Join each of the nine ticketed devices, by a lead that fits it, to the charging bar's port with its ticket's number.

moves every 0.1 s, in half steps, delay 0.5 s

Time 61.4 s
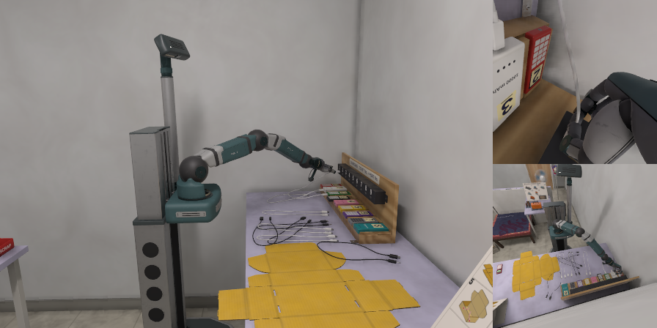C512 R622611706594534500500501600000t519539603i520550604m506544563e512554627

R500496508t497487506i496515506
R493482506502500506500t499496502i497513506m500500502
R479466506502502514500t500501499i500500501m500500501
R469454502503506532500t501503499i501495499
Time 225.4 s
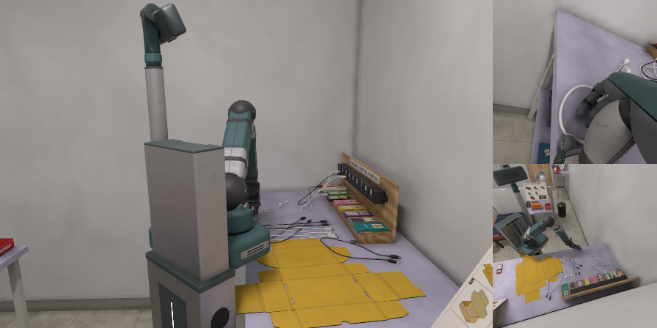C512 R501648629478597511545500589019t517524607i517571608m506544573e496520556

R538460550498474476500
R552480569497464466500
R562488577497460461500
R566488575498460460500
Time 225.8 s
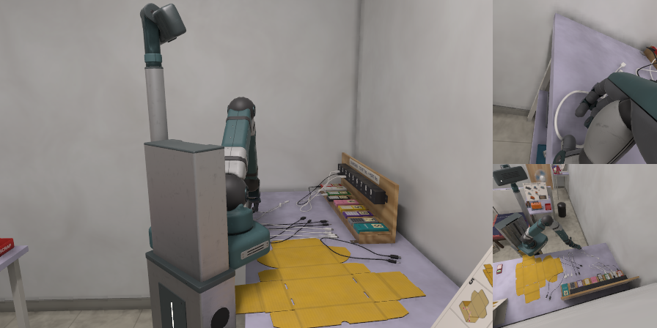C512 R501642629479597511545500589018t517524606i517570608m506544574e495516553

R568488571498460460500
R569490569495462460500
R569492565494464462500
R563492555497468466500
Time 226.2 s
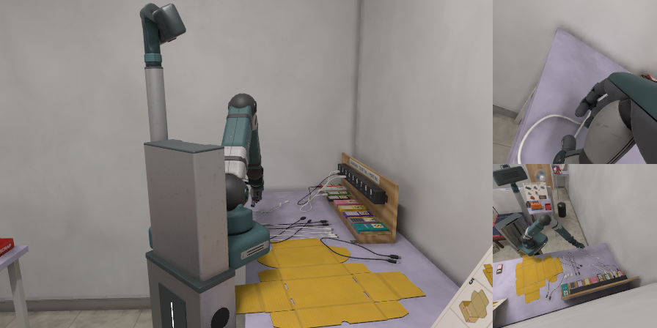C512 R509633639494600507528495596018t517524606i517570608m506544574e497515551

R549494540499476474500
R530494524498486483500
R515496511500494493500
R503500502
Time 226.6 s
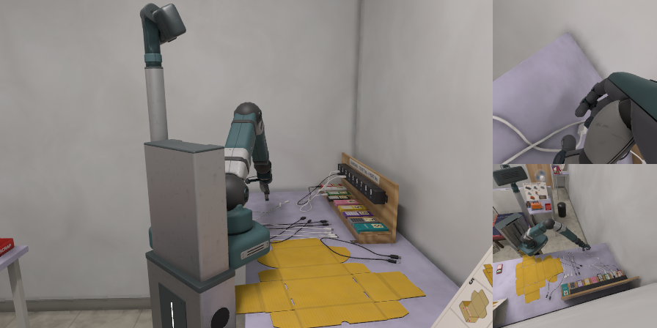C512 R524631654522597506498495600018t517524606i517570608m506544574e502523557

hold
hold
R513504517502498497500t500501500i500498500
R529510538502496492500t501507498i501493498m500500498
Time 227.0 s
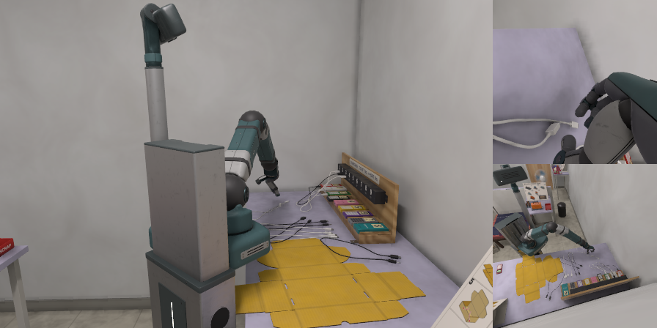C512 R536629663539592508479500598018t517524606i517570608m506544574e505529561

R544516560503494490500t500503499i500497499m501500500
R557520574505492487500t501509497i501492497m500500498
R563522580504492484500t500499500i500499500m500500501
R562522577504492484500t500503500i501495499m500500499
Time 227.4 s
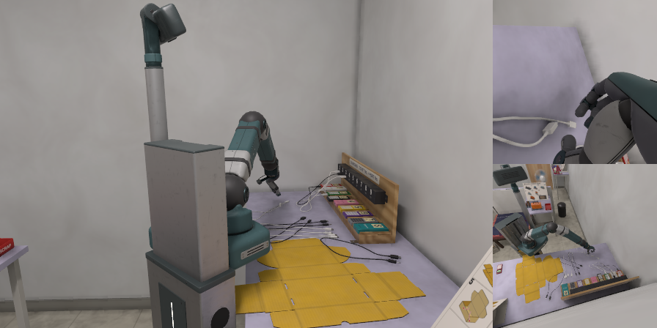C512 R536629664540591509478500598018t517524606i517570608m506544574e505530562

R550516561505494487500t500496502i499504502m500500502
R534510540505496491500
R519504520503498495500
hold
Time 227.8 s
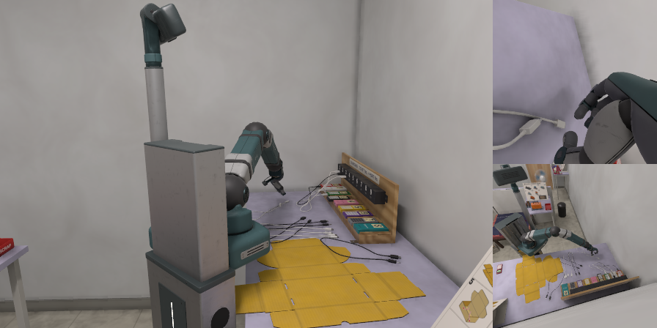C512 R545632676546588512474500597010t517529605i518565606m506544573e509543568

hold
hold
R490514497502496497500
R482528492503494495500
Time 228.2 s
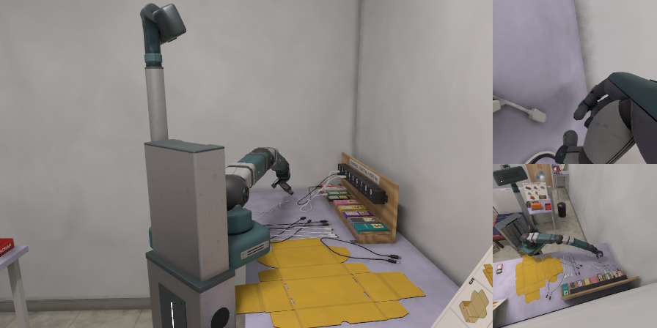C512 R556635689553584516470500595011t518528606i518565607m506544574e513568572

R479540488503494495500
R484546491502496497500
R491544495
R497534498
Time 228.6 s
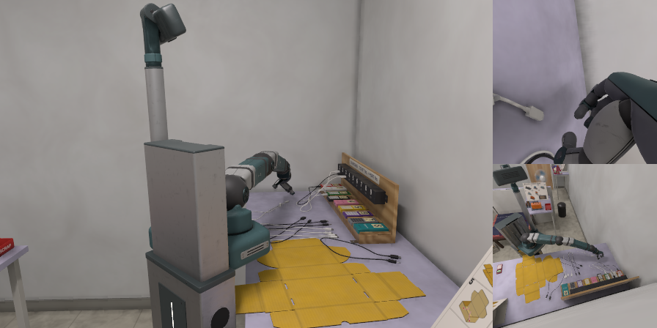C512 R557636690553583517470500595013t518527606i517567608m506544574e513571573

R500518500
hold
hold
R500502500t500505500i500495500
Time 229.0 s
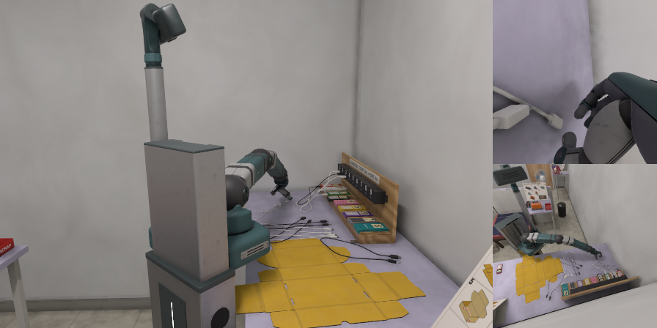C512 R553643688555581521466499594013t518527606i517567608m506544574e512567573

R500500500
hold
Ri500495500
hold
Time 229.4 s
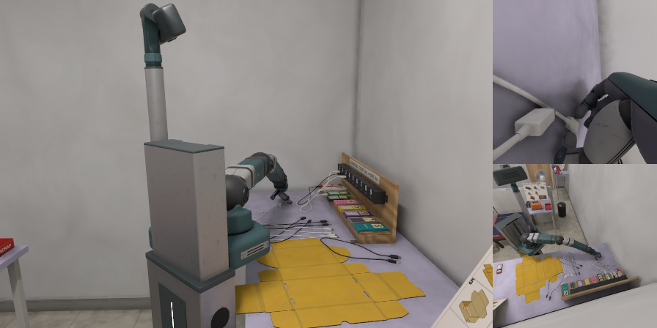C512 R553648688555581521466499594013t517527606i517567607m506544574e512570573

Rt500502500i500495500
Rt500501500i500499500
Rt501507497i502492496m500500498
Rt502514492i503486491m500500497
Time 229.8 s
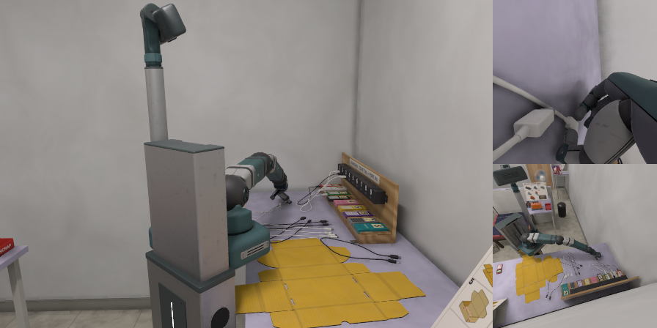C512 R553648688555581521466499594007t517532606i518563608m506544574e512570573

Rt502516491i503484490m500500497
Rm500500497
Ri503484489m500500497
Rm500500497
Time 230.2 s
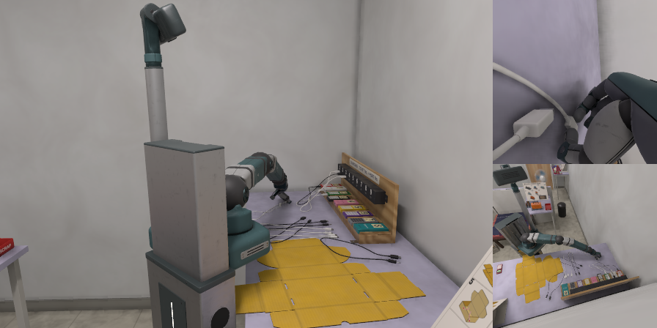C512 R553648688555581521466499594004t517533606i518560608m506544574e512570573

R500500500i503484490m500500497
R501482498m500500497
R501460494t501511494i503487492m500500497
R503438483t501507496i502491494m500500497
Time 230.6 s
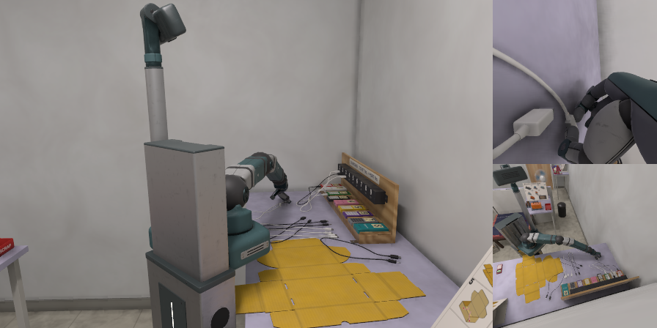C512 R553647688555581521466499594001t518535605i519559608m506544570e512570573

R507426472500502500500t500505497i501493496m500500497
R513430457500504500500
R518440441500504500500t500507496i502492495m500501498
R518450432499506502500t500506497i502493496
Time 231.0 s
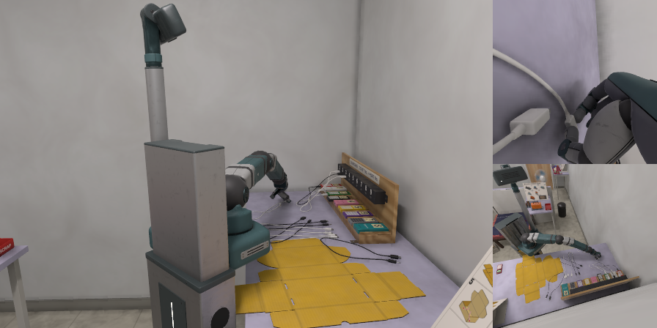C512 R553645688555581521466500594002t518535606i518558608m506544566e512569573

R518454428499506502500t500508496i502491495
R524460426497508501500t500510495i502489493
R534466425497508501500t500512494i502487492
R553480431499512502500t501514492i502486490
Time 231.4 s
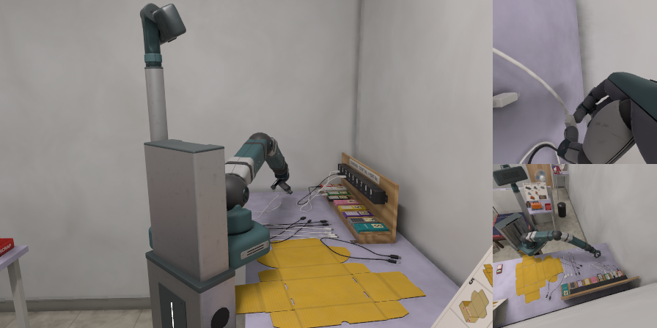C512 R555631680556580520467499594002t519534606i518558607m506544563e512550569

R574496439498516503500t501515491i502484489
R587512444498518503500t501513493i503487491
R594520448500520504500t500508496i501490494m500501499
R593522459501518503500t500505498i501493496
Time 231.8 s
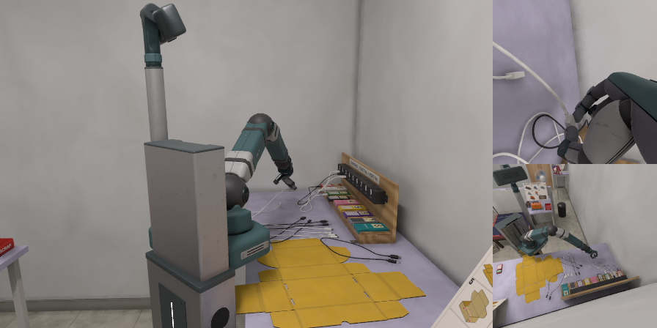C512 R559621665557581517472499596002t519534605i520558608m506545562e512532561

R590522471499516502500
R575518485499512502500t500506497m500500501
R559514494500508500500
R534506497i501493495
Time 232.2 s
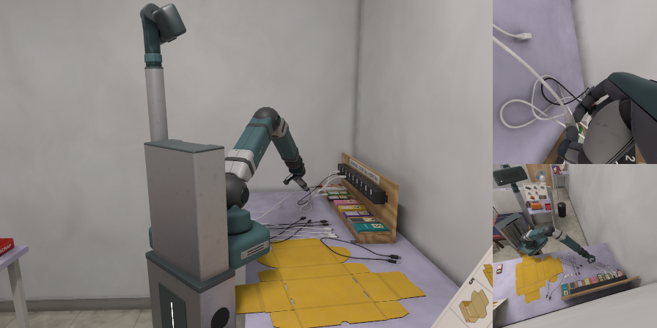C512 R574622651557582510484500599002t519534605i519558608m506545562e517526554

Rt499505497i500494496
R503500499t500508497i501490496
R500500500500500500500
R500502500
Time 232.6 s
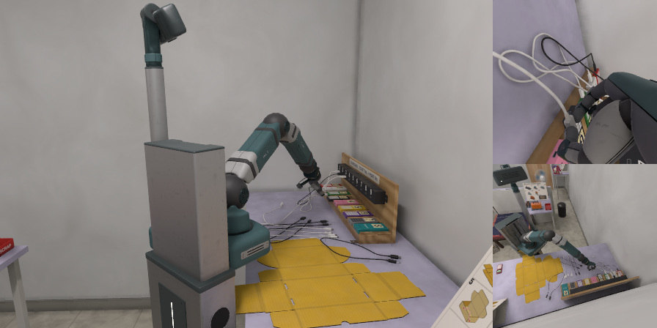C512 R591626646556583503495499600003t519534606i519558608m506546562e526531554

R503516499498500499500
R507538500496498500500
R513550501493498500500
R519548499495500501500
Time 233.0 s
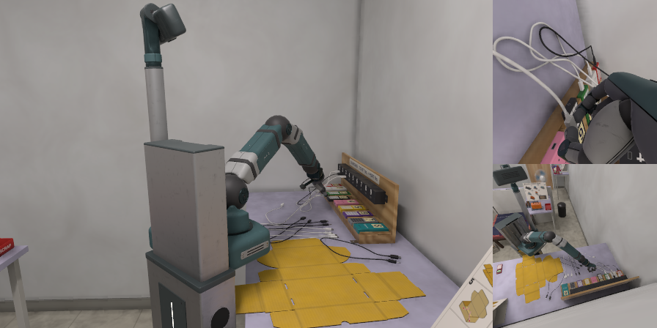C512 R594626646556583503495500600003t518534606i519558608m506546562e528534554

R523530500497502501500
R525512501
R518500501500502500500
R507500500
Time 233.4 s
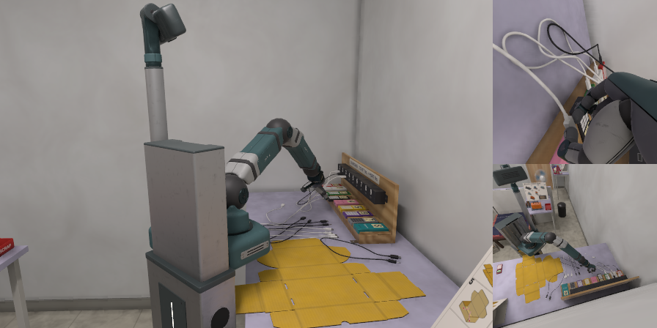C512 R595632646556583501495502600003t518534606i519557609m506546562e529536555

hold
hold
R504496500
R511494502498500499500
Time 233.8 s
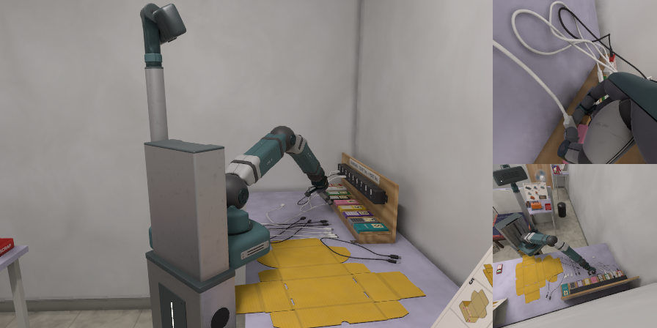C512 R600637646556583499496504600003t518534606i519557609m506546562e532544557

R513498501
R512500500500502500500
R507500500
Rt501511495i502489493
Rt501513493i502488491
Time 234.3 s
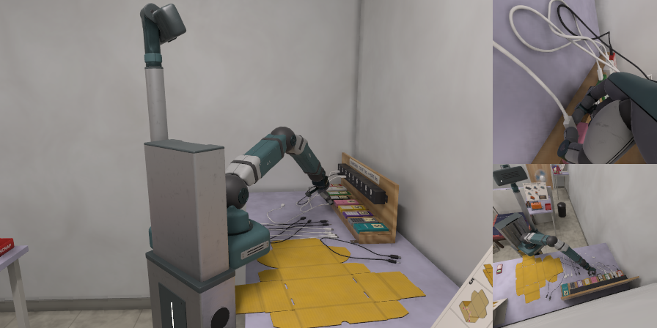C512 R601637646556583499496504600003t518534606i519557609m506546562e532544557

Rt501515492i501486490
Rt502517490i500484488
R507498500t502520488i504482487
R510498499
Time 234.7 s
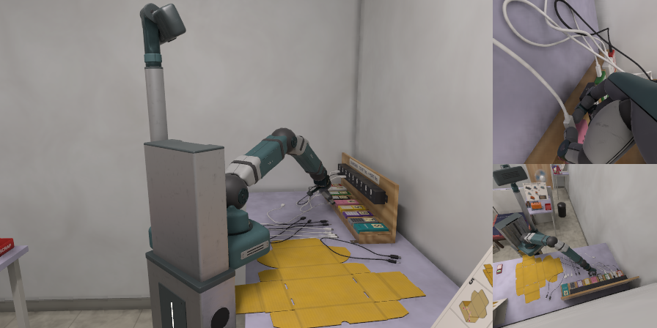C512 R603637646556583498497505600003t518534606i519557609m506546562e533545557

hold
hold
R509500501507504500500
R509500501512508500500
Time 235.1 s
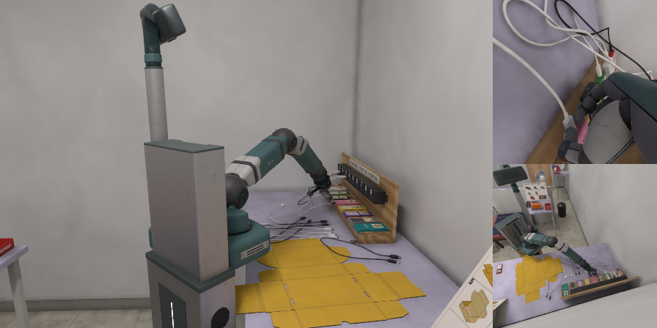C512 R603637646556583498497505600003t518534607i518557608m506546562e533546557

R508500498511508502500
R507500500506506501500
R506500501498500499500
R506500501491494499500
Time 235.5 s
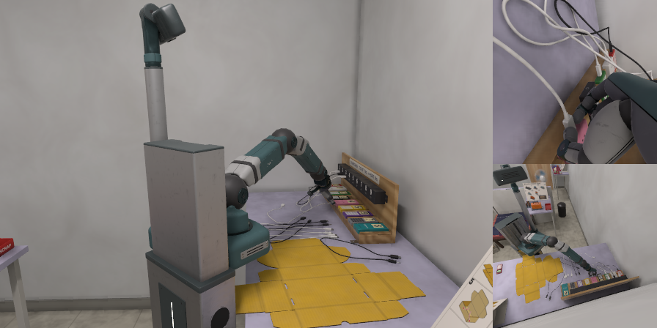C512 R603637646556583498497505600003t519534607i519557608m506546562e533546557

R507500500485490498500
R505502499482490499500
R505502499487492499500
R505500499491494499500
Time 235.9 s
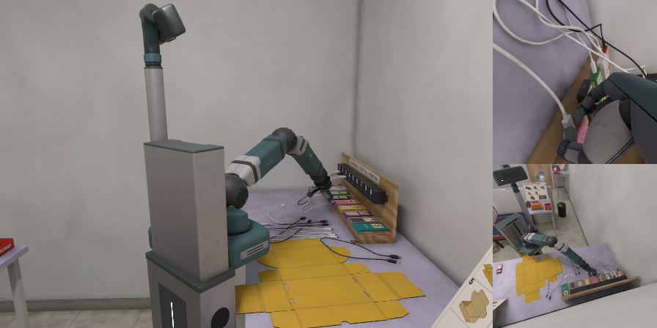C512 R604637646555583501501499600003t519534607i519557608m506546562e533545556

Ri504483489
R504500500
hold
hold
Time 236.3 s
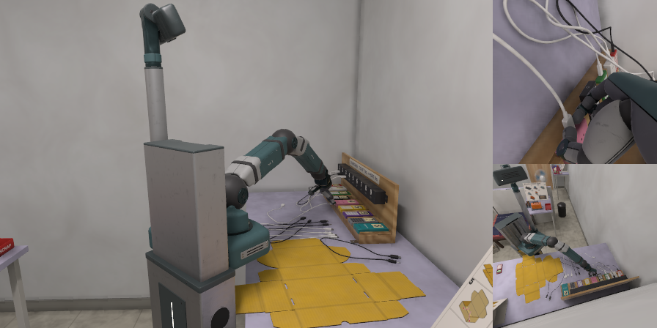C512 R604637646556583496495508600003t519534607i519557607m506546562e533547557

R505500499509506501500
R505500499515512502500
R503500499513508501500
hold
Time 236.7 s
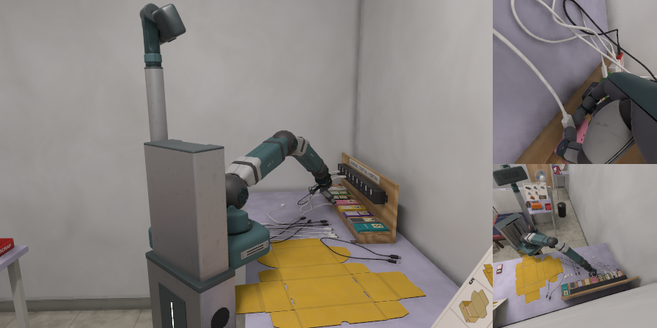C512 R604637646557582494492513599003t520534607i519557607m506546562e534548557

hold
hold
R503500499t500511494i502491495
R500500500500500500500t499500500i500499500
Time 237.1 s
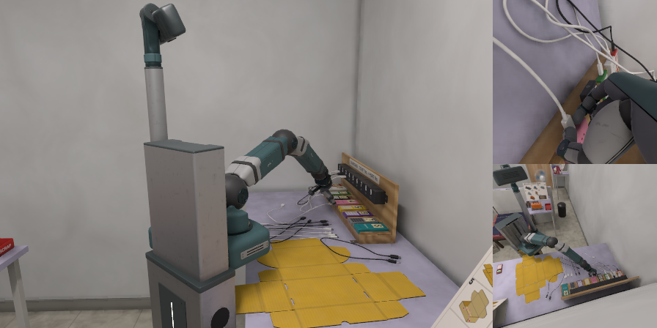C512 R604637646556583497497506600003t519534607i519557607m506546562e534547557

Rt500498500i500502500
R500498500499498497500t500495502i499504500
R493502500503490486500t500495500i499505500
R482504499509482473500t500498499i499505500m500499503
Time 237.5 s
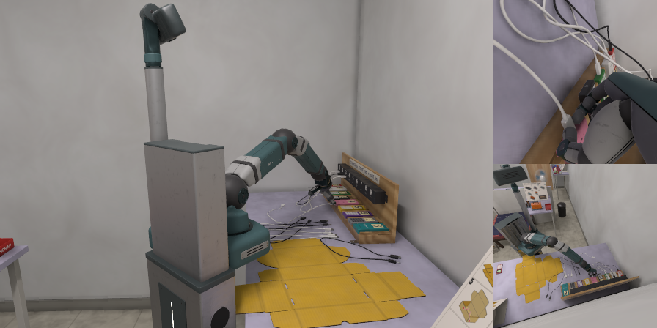C512 R604637646556583498497505600003t519534607i518557608m506546562e533546556

R476506498511476460500m500499506
R473506498512474454500t499501499
R475508499510478458500m500500506
R481506501508484466500m500500505
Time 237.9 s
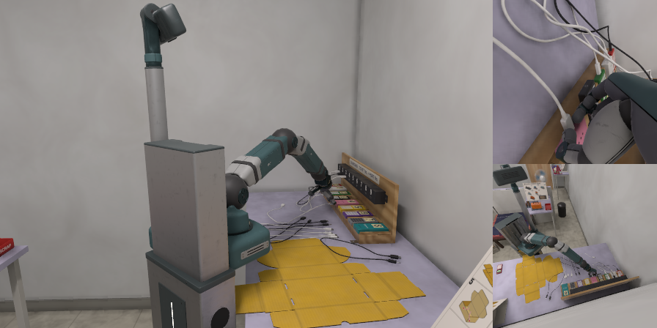C512 R604636646558582499496505600007t519530608i518559608m506546562e533546556

R491502499505492480500m500499505
R497500498
hold
Rm500500501
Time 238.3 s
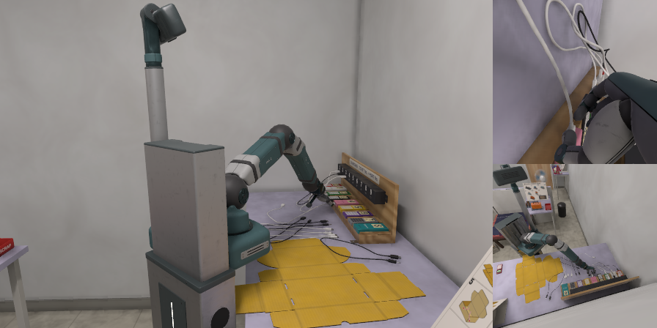C512 R600637646578561516479501598009t518530606i518563608m506544568e531542556

Rt500505500i501495500
hold
Ri501495500
Ri500495500
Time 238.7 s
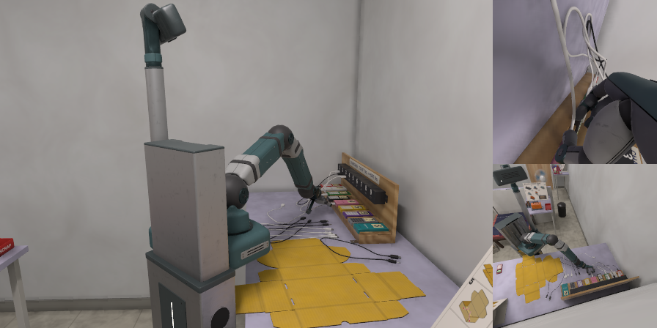C512 R598637646584550522474501597009t518530606i518564608m506543573e530543557

Rt500501500i500495500
Rt500502500i501495500
Rt500503500i501495500
Rt500503500i501495499
Rt499503500i500495499
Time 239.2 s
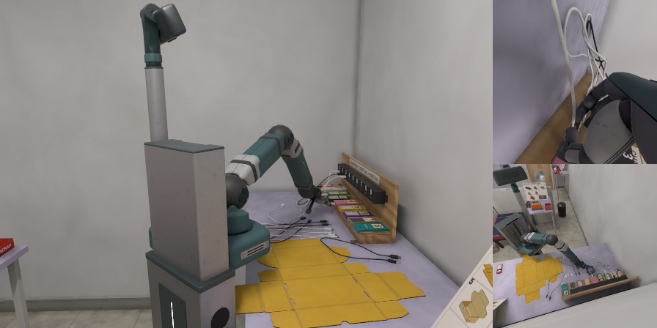C512 R598637646584550522474501597002t518534606i519559608m506543574e530543557

Rt500504500i501495499
Rt500505499i500498499
Rt501504497i501496497
Rt501512492i502489492m500500497
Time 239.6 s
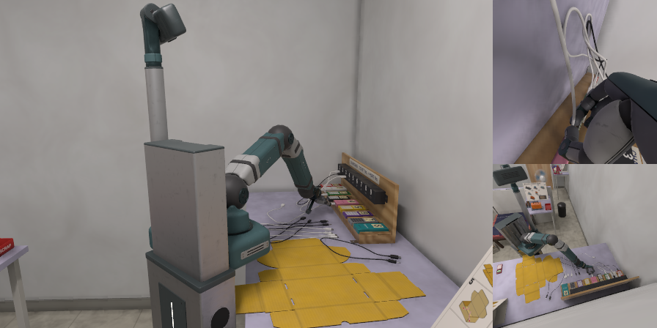C512 R598637646584550522474501597000t518536607i519553608m506543574e530543557

Rt503518488i504483487
R502500501t503520487i504482486m500500497
R508500502m500500497
R515502502500502500500m500500497
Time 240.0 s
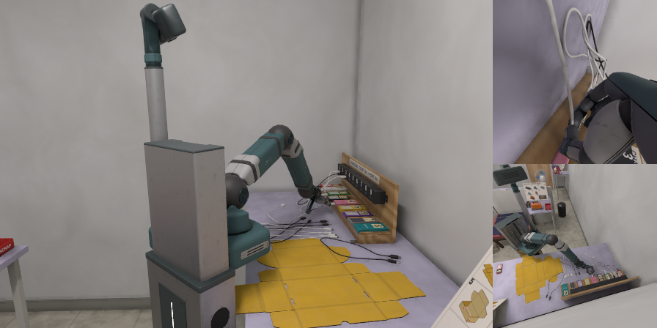C512 R598637646584550522474501597000t518538608i519552609m506543574e530543557

R522502501m500500497
R525500501501502498500m500500497
R529500503501504498500m500500497
R533500503i504482488m500500497
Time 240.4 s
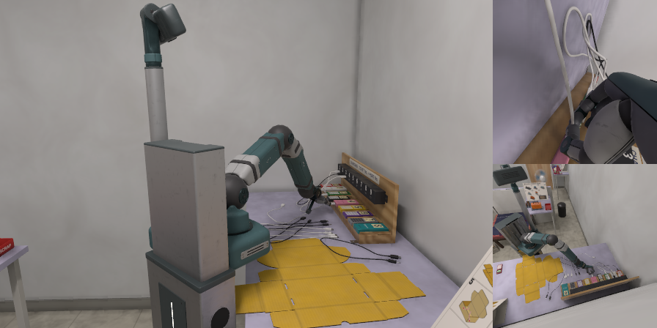C512 R598637646584550522474501597000t518539606i519551608m506544571e530543557

R533500503t502518490m500500497
Ri504482490
R530500508502502501500m500501498
Rt502517492
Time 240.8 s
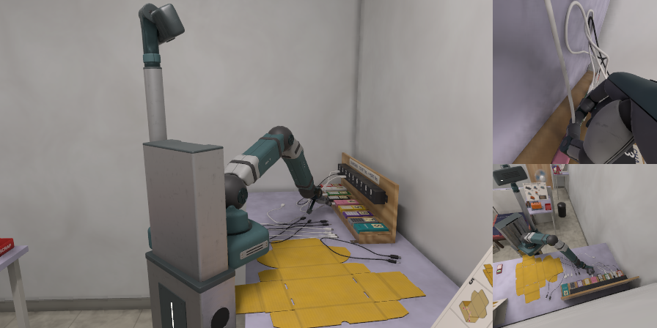C512 R600637646584550521475501597000t518539605i520551606m507544567e531544557

Rm500501499
R528500512
R524500511t501511497i502487496m500500502
R520500509t500499502i500501501m500497504
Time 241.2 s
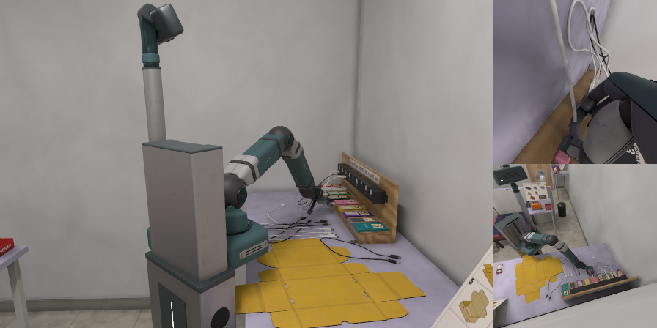C512 R600637645584550521476501597000t518540603i520552604m507544564e531544557

R517500507500500500500t499490505i498511504m500497509
R512500507t499487506i498513505m500499508
R506498506t498485507i497513506m500501506
R499498506t498489504i497510505m500502504
R494490506499498502500t499497500i497509506
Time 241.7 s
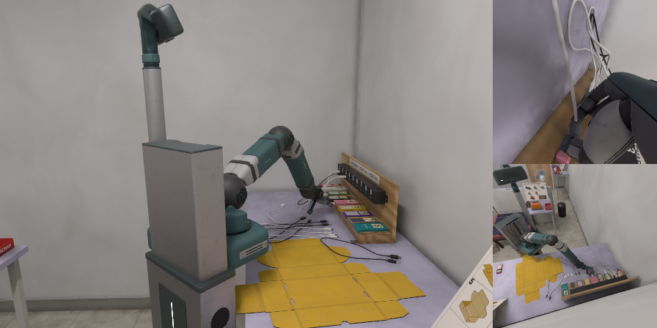C512 R600637645584550520476501597000t518540602i520553604m507545563e531544557

R493482505500500504500t500501499i498507506
R483474506499504518500i500500501
R473466508496510535500i501495499
R473466507493516544500i501495498
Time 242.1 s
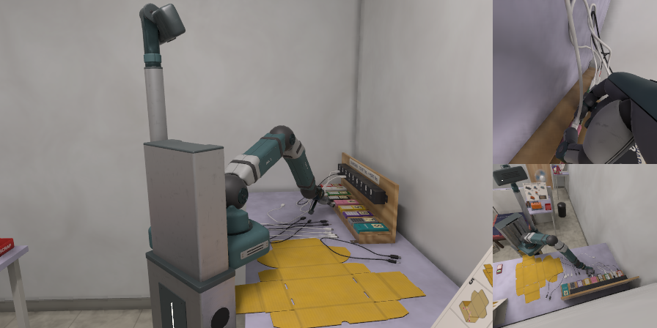C512 R602637644584550520476501597008t518530607i519563604m507543572e532543557

R475470507493520549500
R479476504493520540500
R485480503495516529500
R493490500497510517500
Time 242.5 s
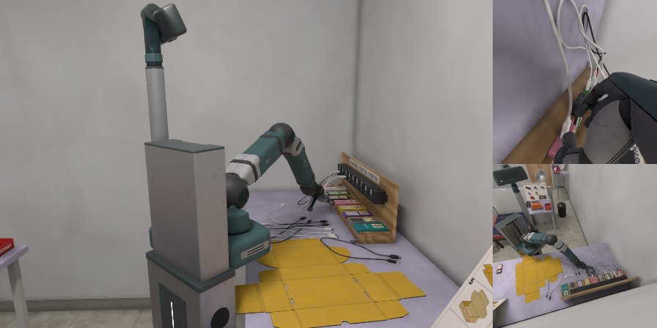C512 R600634645581555519477500597015t518528606i516571610m507544574e530540556

R500496500499504506500
hold
R500500500
R499502497t500502500i500498500
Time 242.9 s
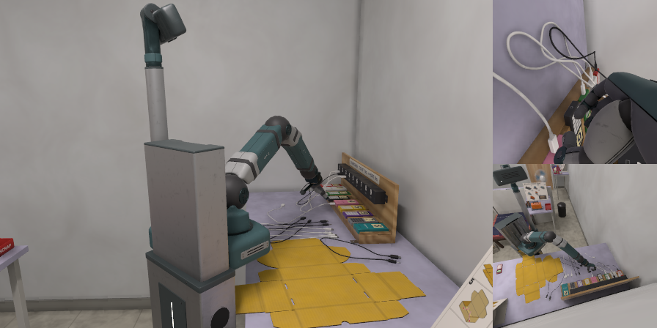C512 R593628646562578507490499600012t518528606i517566608m507544574e527534554

R502504480500502500500t500502499i501496498m500500499
R504506461500504500500t500501500i500498500m499500500
R506512434500506500500t500503499i501495498m500500499
R504518412500508500500t500500501i500500501m500500501
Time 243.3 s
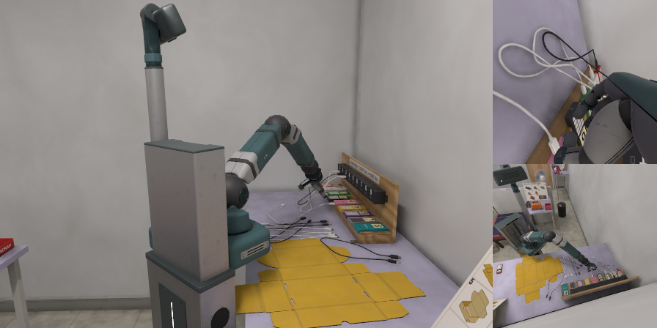C512 R592627646556583503495500600012t518528606i517566608m507544574e527533554

R504520401500510500500
R501520397500510500500
R498520400498510499500
R497518404497510501500
